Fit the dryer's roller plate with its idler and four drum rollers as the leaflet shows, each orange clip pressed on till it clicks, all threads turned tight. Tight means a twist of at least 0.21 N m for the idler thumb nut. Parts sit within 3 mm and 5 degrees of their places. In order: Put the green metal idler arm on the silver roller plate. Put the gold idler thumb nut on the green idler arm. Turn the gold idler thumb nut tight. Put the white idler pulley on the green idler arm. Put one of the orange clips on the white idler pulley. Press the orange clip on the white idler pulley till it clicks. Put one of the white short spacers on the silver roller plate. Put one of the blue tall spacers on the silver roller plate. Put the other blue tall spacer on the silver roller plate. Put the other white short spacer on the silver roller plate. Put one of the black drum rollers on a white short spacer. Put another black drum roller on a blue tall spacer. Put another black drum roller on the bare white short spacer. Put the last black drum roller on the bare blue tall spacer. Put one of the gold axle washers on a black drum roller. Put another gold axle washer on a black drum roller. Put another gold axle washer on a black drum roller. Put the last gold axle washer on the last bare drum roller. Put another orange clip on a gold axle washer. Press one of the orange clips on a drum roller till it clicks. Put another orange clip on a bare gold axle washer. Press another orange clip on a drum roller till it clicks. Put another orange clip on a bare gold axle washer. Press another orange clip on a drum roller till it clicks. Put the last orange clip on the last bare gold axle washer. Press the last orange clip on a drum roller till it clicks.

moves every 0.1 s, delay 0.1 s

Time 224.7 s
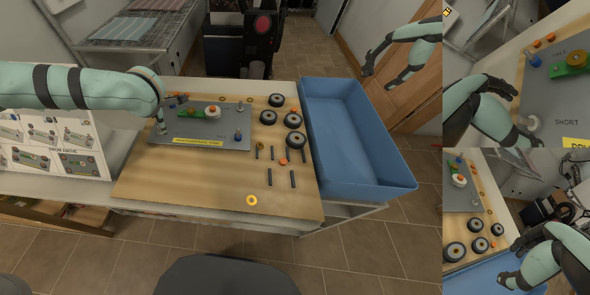C555 R575552322500600500462500592034t512516605i518562605m503562605e625543251 L451593338500600500552500414072t513503604i518418605m504418605e395532291 E507542

L544476507500505500500
L550485508500505500500
L552492508500505500500
L551497508500505500500
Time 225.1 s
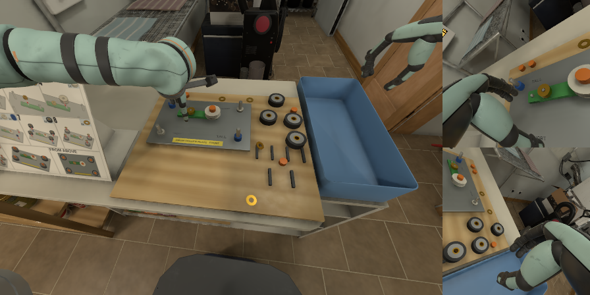C555 R575552322500600500462500592034t512516605i518562605m503562605e625543251 L471585342499600499545500411072t513503604i518418605m504418605e408527298 E507542

L551501507501505499500
L551504507501506499500
L551505508501506499500
L551507508501505499500
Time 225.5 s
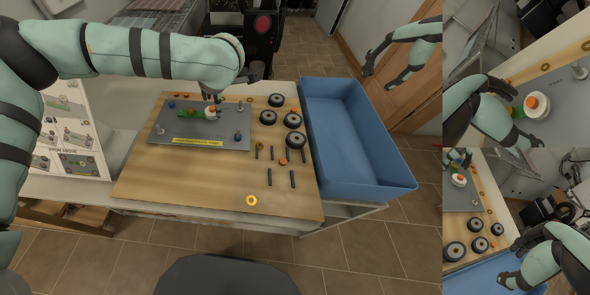C555 R575552322500600500462500592034t512516605i518562605m503562605e625543251 L494586345499600499538500407072t513503604i518418605m504419605e428528305 E507542

L551508507501505499500
L550510507501505499500
L549511508501505499500
L549512508501505499500
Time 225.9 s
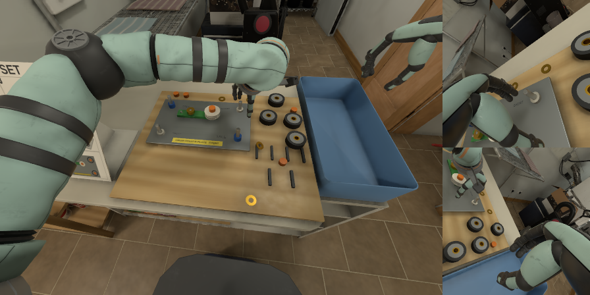C555 R575552322500600500462500592034t512516605i518562605m503562605e624543251 L517590349499600499531499405072t513503604i518418605m504419605e450534307 E507542

L547512507501506499500
L536511505502506499500
L524508504502505498500
L511503502
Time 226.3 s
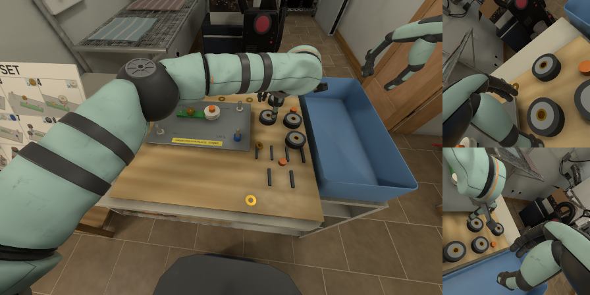C555 R575552322500600500462500592034t512516605i518562605m503562605e624543251 L535596352499600499523499403072t513503604i518418605m504419605e469542303 E507542

hold
hold
hold
L499509499t500496500i500505500m500503500
